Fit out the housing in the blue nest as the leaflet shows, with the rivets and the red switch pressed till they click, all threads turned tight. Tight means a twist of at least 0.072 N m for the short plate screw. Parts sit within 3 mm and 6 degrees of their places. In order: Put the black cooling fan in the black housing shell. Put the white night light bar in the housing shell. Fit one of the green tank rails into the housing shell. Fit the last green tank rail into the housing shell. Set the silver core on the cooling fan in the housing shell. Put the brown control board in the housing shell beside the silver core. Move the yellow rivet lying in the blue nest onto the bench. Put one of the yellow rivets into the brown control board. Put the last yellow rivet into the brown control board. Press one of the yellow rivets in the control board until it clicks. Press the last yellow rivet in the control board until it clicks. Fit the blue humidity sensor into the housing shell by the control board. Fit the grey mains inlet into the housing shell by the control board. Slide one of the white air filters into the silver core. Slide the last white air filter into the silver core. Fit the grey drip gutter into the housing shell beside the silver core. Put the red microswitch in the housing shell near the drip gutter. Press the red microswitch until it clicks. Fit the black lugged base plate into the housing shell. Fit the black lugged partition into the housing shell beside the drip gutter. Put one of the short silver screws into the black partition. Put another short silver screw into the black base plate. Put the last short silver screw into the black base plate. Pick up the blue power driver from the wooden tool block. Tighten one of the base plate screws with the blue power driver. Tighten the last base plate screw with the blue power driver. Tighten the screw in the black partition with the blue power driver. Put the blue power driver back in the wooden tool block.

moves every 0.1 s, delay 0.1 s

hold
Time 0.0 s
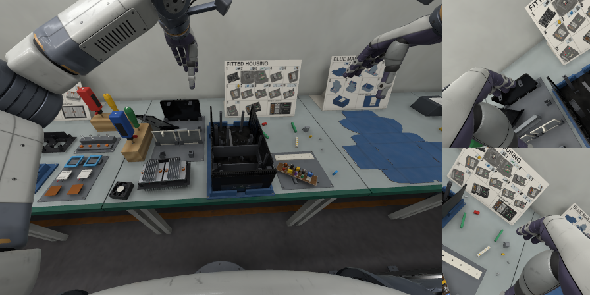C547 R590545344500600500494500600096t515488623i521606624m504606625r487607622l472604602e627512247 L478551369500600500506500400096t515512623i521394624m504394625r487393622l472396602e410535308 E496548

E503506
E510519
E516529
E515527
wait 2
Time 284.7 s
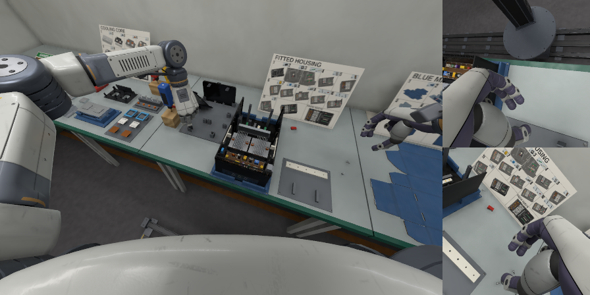C554 R606586316501600500509500600033t515523624i524571626m507571625r490540566l479539559e637569221 L462607362488594532465466587030t515476624i523431625m507431625r490460566l478461560e407544315 E500554

hold
hold
hold
hold
hold
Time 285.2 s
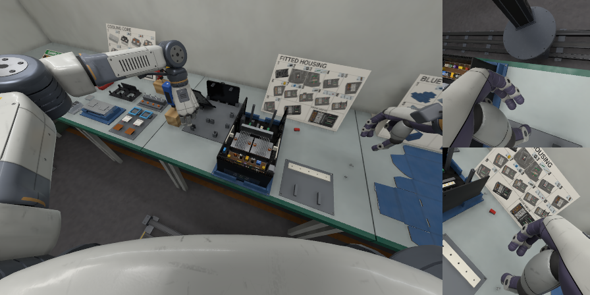C554 R606586315501600501509499600033t515523624i524571626m507571625r490540566l479539559e637569222 L462607362488594532465466587030t515476624i523431625m507431625r490460566l478461560e407544314 E500554

Ri500501500
Rt500494501i499508501m499493497
Rt500482502i496521502m498482483
Rt500473500i494527500m499474464
Rt500473497i493523497m501481457
Rt500482497i495514496m501492470
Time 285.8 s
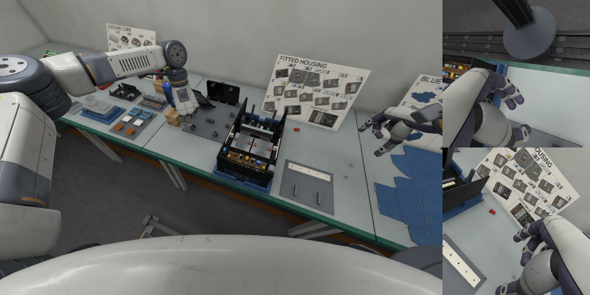C554 R606586315501600501509499600055t515501626i519596627m505547597r490540566l479539559e637569221 L462607362488594532465466587030t515476624i523431625m507431625r490460566l478461560e407544314 E500554

Rm501498489
Rm500500496
hold
R500502502500499499500t500509501i499490500 L497499498500499500500
R499506507501495498500t500516502i499488501 L491497494499495499500
R498511514501491496500t500515501i500488500 L482494489498490498500
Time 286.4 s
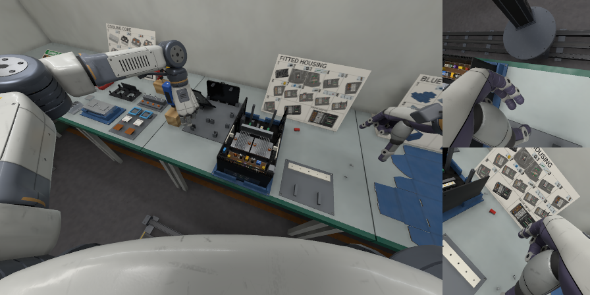C554 R606586316501600501509499600067t515490624i515601625m506543575r490540566l479539559e637569222 L462607362488594532465466587030t515476624i523431625m507431625r490460566l478461560e406544313 E500554

R497516520502487493500t500511500i500489500 L473492484497486497500
R497520524503485492500t500510500i500489500 L467490480496484497500
R497522526503484491500t500511500i500488500 L465489478496482497500e463496474
R497522527503483491500t500511500i500494500 L465489478496482497500e464497472
R498522527503483491500i500495500 L465489478496481497500e464498468
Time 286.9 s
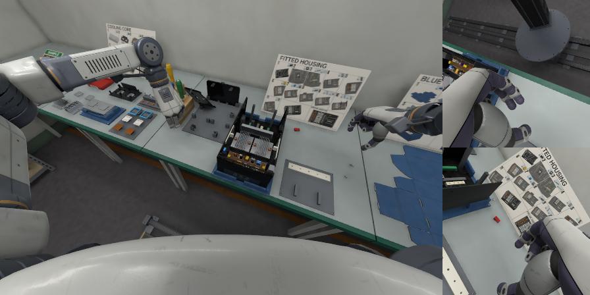C554 R606594326511599505487497599035t515511625i515580626m506543575r490540566l479539559e639563226 L449603353485596524444472578030t515476624i523431625m507431625r490460566l478461560e392543304 E500554

R498523527503483492500t501502499i501494499m500500499e503481519 L464489478495481496500e466501467
R497523527504483492500t500499500i500497500e502481521 L464489477496481496500e467500463
R497523527504483492500t500506499i500493499 L463489477496481496500
R497523527504483492500t500501500i500501500 L463489477497482496500
R498522527505483492500t500501500 L464489478497482496500
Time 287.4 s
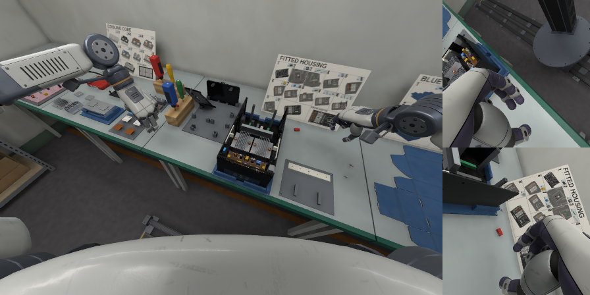C554 R605605340523596515458496591025t515518624i515573625m506543574r490540566l479539559e640554237 L431598342485598513420481557030t515476624i523431625m507431625r490460566l478461560e375543287 E500554

R498523527505483492500 L464489478497482496500
R498524527506483493500 L463489477497481495500
R498524527506483493500 L463489477498481495500
R499523526507482494500e496500526 L463489477498481495500
R499523526507482494500e495503525 L464489477498482495500
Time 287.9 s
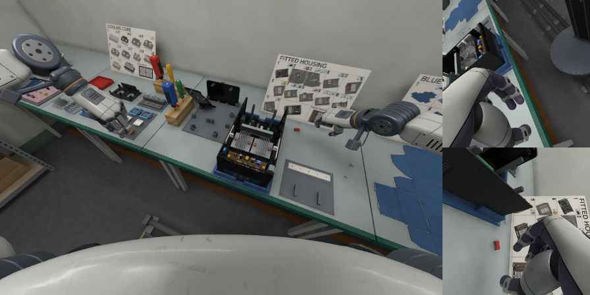C554 R604616352528591529435496576024t515519624i515574625m506543574r490540566l479539559e639550250 L415593331490599505406489533030t515476624i523431625m507431625r490460566l478461560e362547266 E500554

R499524526507483495500 L465490478498482495500
R498522526508483495500 L467490479499483496500
R499522525508484495500 L470491482499485496500
R500522525508484495500 L476493485499488497500
R500523525508483495500 L483495489499491498500
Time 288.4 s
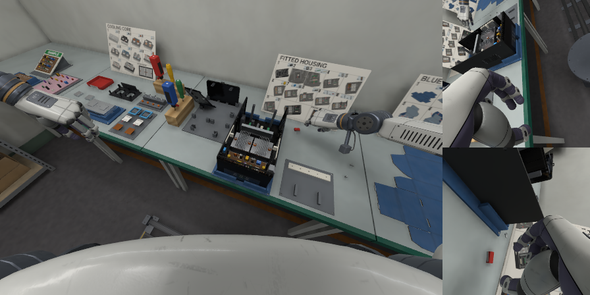C554 R603628367525584549414496551024t515519624i515574625m506543574r490540566l479539559e635552263 L396587320498600501400498500030t515476624i523431625m507431625r490460566l478461560e358551245 E500554

R500523526508483495500 L491497495
R500523526509483496500 L497499499
R499522525509483496500
R499520523508484496500
R499515519506488496500
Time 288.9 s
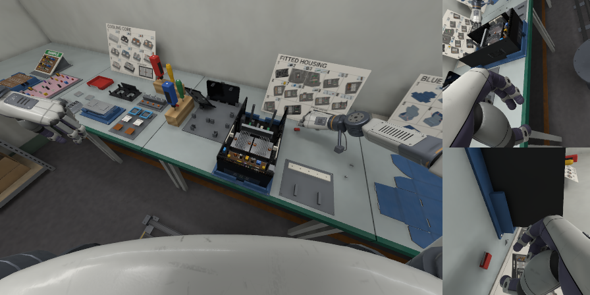C554 R603639381514574565403497524024t515519624i515574625m506543574r490540566l479539559e630569272 L391585317500600500400500492030t515476624i523431625m507431625r490460566l478461560e357552240 E500554

R500511513504492497500e487521511
R500506507e492513505
R500503502501498499500e497505501
hold
hold
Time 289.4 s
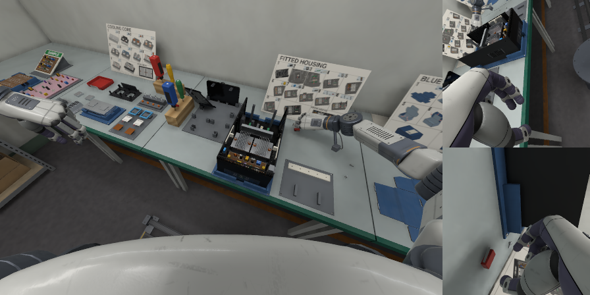C554 R602644387508570571401500511024t515519624i515574625m506543574r490540566l479539559e624578277 L392586317500600500400500492030t515476624i523431625m507431625r490460566l478461560e357552240 E500554

R500500500
R501508500
R501516499500500501500e494516500
R500520499e492519500
R500518499e493516500
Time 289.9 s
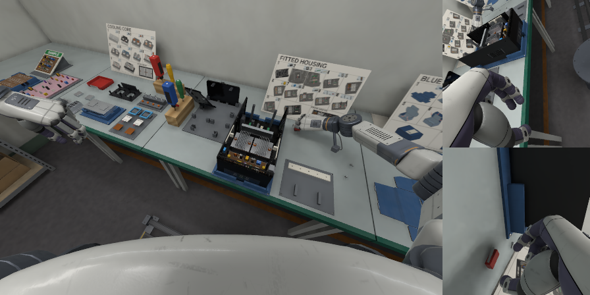C554 R603646387508569572401500511024t515519624i515574625m506543574r490540566l479539559e624580277 L392586317500600500400500492030t515476624i523431625m507431625r490460566l478461560e357552240 E500554

R500513500e494512501
R500512500
R500508500
hold
hold
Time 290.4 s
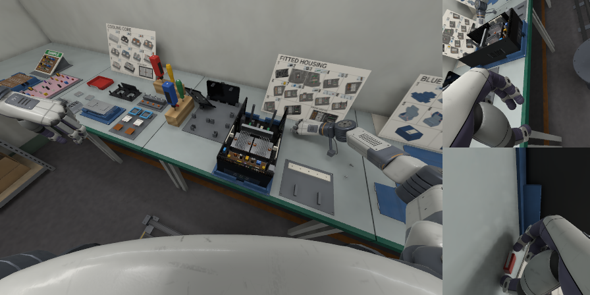C554 R603653387507569572401499511024t515519624i515574625m506543574r490540566l479539559e621586278 L392586317500600500400500492030t515476624i523431625m507431625r490460566l478461560e357552240 E500554

Rt500505500i499496500
hold
Ri500496500
Rt501504500i500496500
Rt501504500i500496500
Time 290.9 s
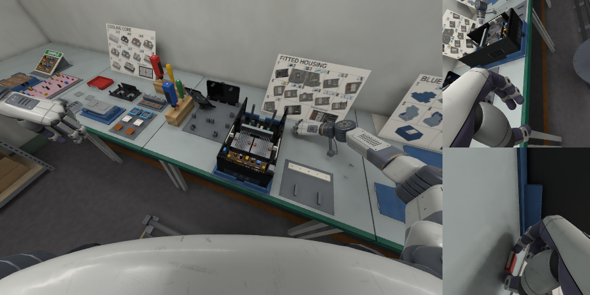C554 R603654387507569572401500511019t514523624i515571625m506543574r490540566l479539559e620586278 L392586317500600500400500492030t515476624i523431625m507431625r490460566l478461560e357552240 E500554

Rt501504500i500496500
Rt501504500i500496500
Rt501504500i500496500
Rt501502499i500498499
Rt501506498i501494498m500501499r500501499l500500499
R500500500t501508498i501493498m500500497r500500497l501500497
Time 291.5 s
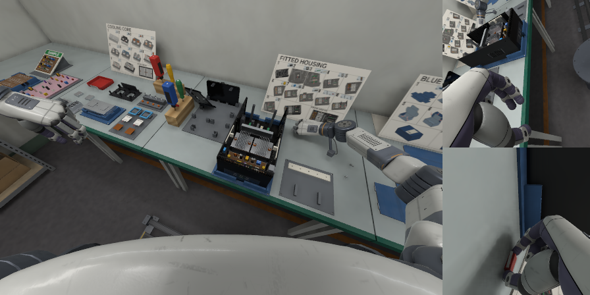C554 R603653387507569572401500511013t514527625i515567625m506543574r490540566l479539559e621586278 L392586317500600500400500492030t515476624i523431625m507431625r490460566l478461560e357552240 E500554

R500497500t501505499i501496499
R500493500m500500497r500500497l501500497
R500489500m500500497r500500497
R500488500t500504499m500500497r500501498l500501498
R500486500
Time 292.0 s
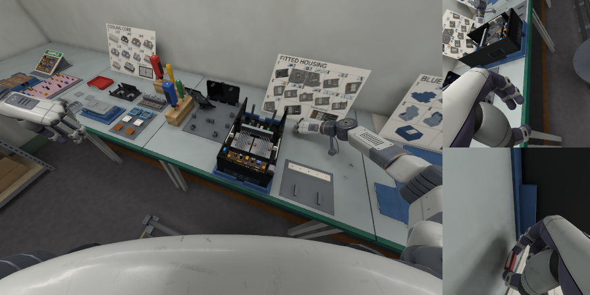C554 R602651387507569572401499511013t515528624i516567625m506543569r490540561l479539555e621585277 L392586317500600500400500492030t515476624i523431625m507431625r490460566l478461560e357552240 E500554

R500485500
R500490500m500501499r500501499
R500496500
hold
hold
hold
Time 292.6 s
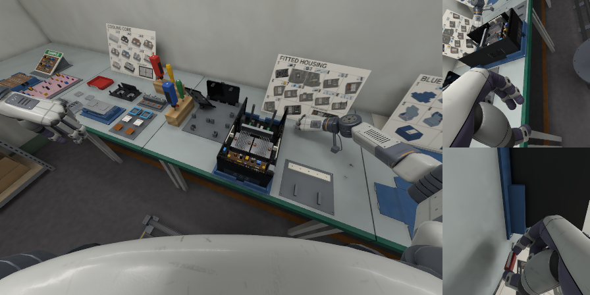C554 R602646387507569572401500511013t515528624i516567625m506544567r490541560l479540554e623582276 L392586317500600500400500492030t515476624i523431625m507431625r490460566l478461560e357552240 E500554

R500487500
R500473500
R500456500
R499448500e513471493
R498442500499501501500
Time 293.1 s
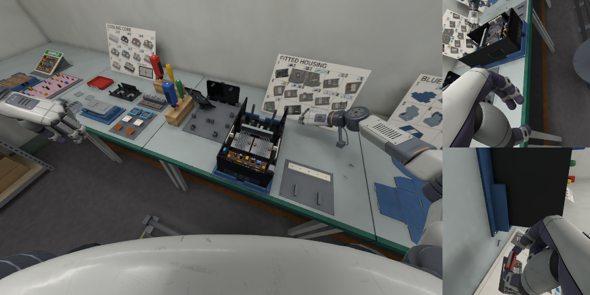C554 R602634387508569572401500511013t515528624i516567625m506544567r490541560l479540554e626578274 L392586317500600500400500492030t515476624i523431625m507431625r490460566l478461560e357552240 E500554

R496442500497503501500
R488453500494508503500
R481466501490513504500
R477480501488515505500
R477487502488515506500
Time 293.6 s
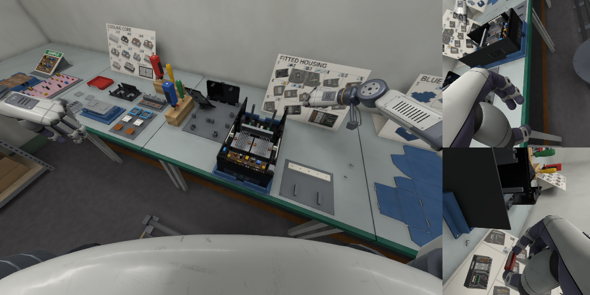C554 R597611387513576563403497523013t515528624i516567625m506544567r490541560l479540554e630564273 L392586317500600500400500492030t515476624i523431625m507431625r490460566l478461560e357552240 E500554

R477494501488516506500
R477497501488516506500e493487515
R477499501488516506500e492488515
R476499501488516507500e491489516
R477499501488516507500
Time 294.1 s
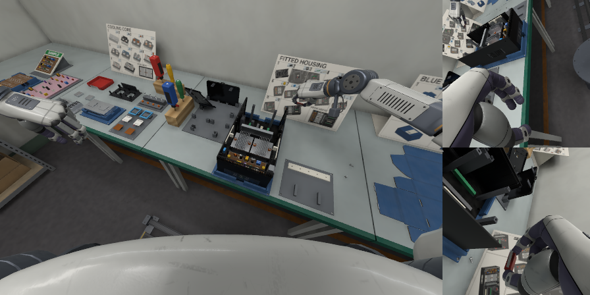C554 R586610386519589542413496549013t515528624i516567625m506544567r490541560l479540554e627558280 L392586317500600500400500492030t515476624i523431625m507431625r490460566l478461560e357552240 E500554

R477499501489516507500t502504499
R478499501490516508500
R478499501490516509500
R478500501490516510500
R478500501491516510500
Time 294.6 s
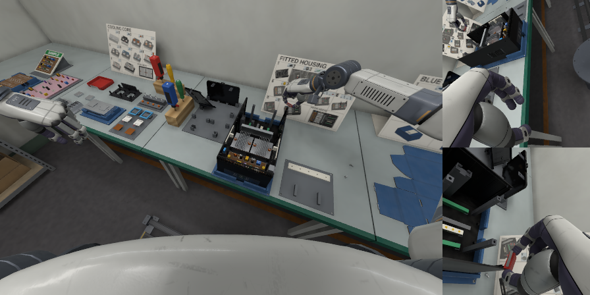C554 R575609386515597520430496572013t516528624i516567625m506544567r490541560l479540554e623555287 L392586317500600500400500492030t515476624i523431625m507431625r490460566l478461560e357552240 E500554

R479500501492515510500
R478499500492515511500t499504500
R479499500493516511500
R479500500494516511500e494497507
R479500500494516512500
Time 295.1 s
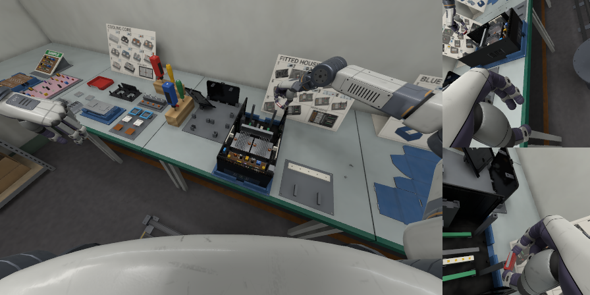C554 R564609386500600504453496588013t515527624i516567625m506544567r490541560l479540554e619555292 L392586317500600500400500492030t515476624i523431625m507431625r490460566l478461560e357552240 E500554

R480500500495515513500
R479500499495515513500
R479501499496515513500
R479500499497516513500
R480501499498516513500
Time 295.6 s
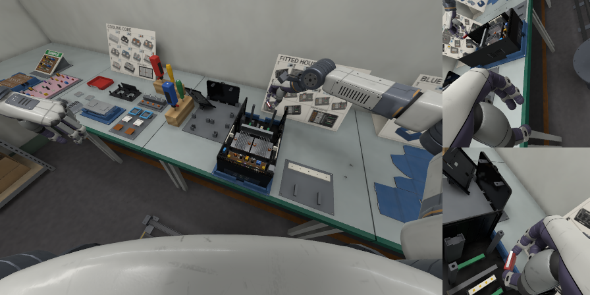C554 R552609385478598499478496598013t515527625i516567625m506544567r490541560l479540554e616555294 L392586317500600500400500492030t515476624i523431625m507431625r490460566l478461560e357552240 E500554

R479501498498516513500
R479501498499516513500
R479500498500516513500
R480501498501515514500e499507500
R479501498501515514500
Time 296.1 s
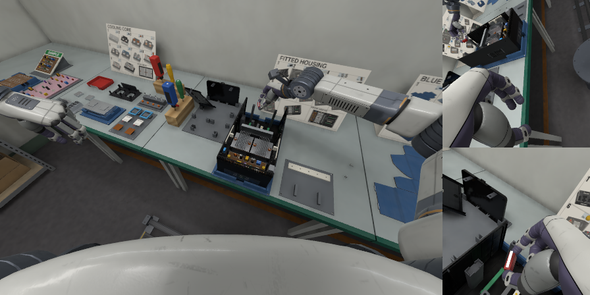C554 R542609385458591506507496600013t515527625i516567625m506544567r490541560l479540554e616559295 L392586317500600500400500492030t515476624i523431625m507431625r490460566l478461560e357552240 E500554

R479501498501516514500
R479503497501516513500
R479506497501516513500
R482517498501514512500
R485527499501511510500
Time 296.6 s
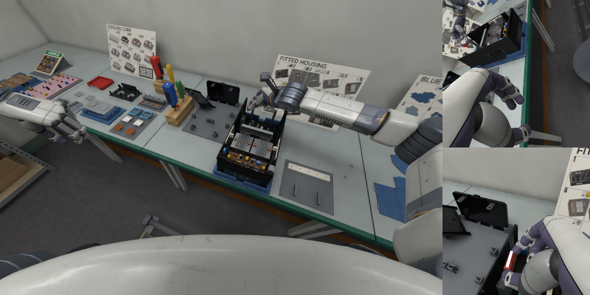C554 R530611384442579522534499594013t515527625i516567625m506544567r490541560l479540554e614566296 L392586317500600500400500492030t515476624i523431625m507431625r490460566l478461560e357552240 E500554

R492532499500506506500t501505498
R496528499t501505499i500496500e495515500
R500517500
hold
hold
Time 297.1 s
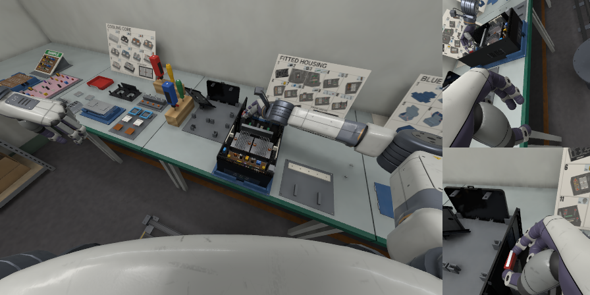C554 R527622384438574526540501591013t515528624i515568626m506544567r490541560l479540554e610575296 L392586317500600500400500492030t515476624i523431625m507431625r490460566l478461560e357552240 E500554

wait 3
R501502500503499501500
R502503500504498502500
R502505499503498502500
R501504500
R499505500
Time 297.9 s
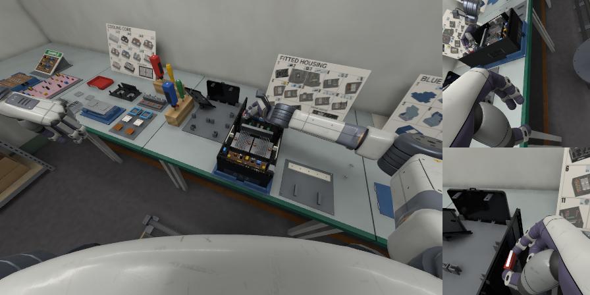C554 R528623384437572528539498592013t515528624i515568626m506544567r490541560l479540554e611577294 L392586317500600500400500492030t515476624i523431625m507431625r490460566l478461560e357552240 E500554

R499503501t499503499
R499502500
R501501499
Rt500505499i500494499
R502500500
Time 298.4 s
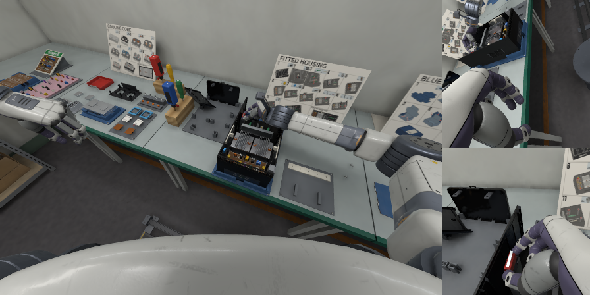C554 R527625384436572528538498592013t514528624i516567626m506544567r490541560l479540554e611578294 L392586317500600500400500492030t515476624i523431625m507431625r490460566l478461560e357552240 E500554

R501501501
R500501502
R499501501
R499501500
R499502500
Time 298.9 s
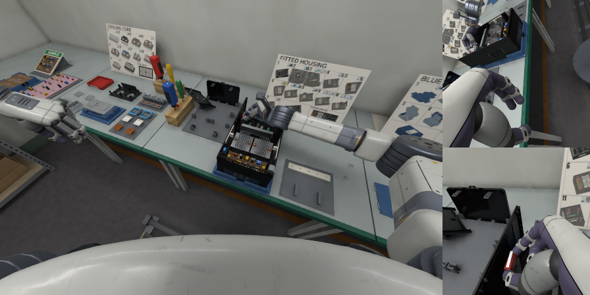C554 R528625384436572528538498592013t514528624i515567626m506544567r490541560l479540554e611578294 L392586317500600500400500492030t515476624i523431625m507431625r490460566l478461560e357552240 E500554

R500502500
R500502500
R501502500
hold
hold
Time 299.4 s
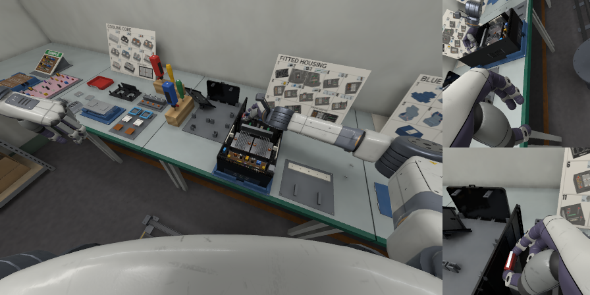C554 R528626384436572528538498592013t514528624i515567626m506544567r490541560l479540554e611579294 L392586317500600500400500492030t515476624i523431625m507431625r490460566l478461560e357552240 E500554

hold
R500501500
hold
R501502500
hold
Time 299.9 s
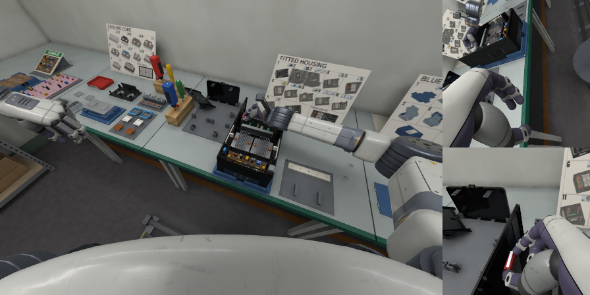C554 R528626384436572528538498592013t515528624i515567626m506544567r490541560l479540554e611579294 L392586317500600500400500492030t515476624i523431625m507431625r490460566l478461560e357552240 E500554

hold
Rt500507498i501493498m500500499r500501499l500501499
Rt500509498i501491498r499501498
Rt500507499i501493499m500500499r500500498
Rt500502500i500498500r500499500l500499500
Rt500499500i500502500m500500501r500499501l500499501
